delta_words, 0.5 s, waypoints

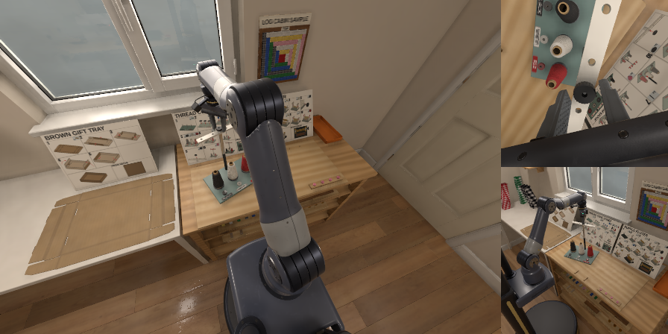R -137 462 594, 0 100 0, -93 0 38, 38. Base. Camera 1533, 0 78 63, 100 0 0

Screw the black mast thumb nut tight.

R right 0 ccw 23 close 24 B500500500
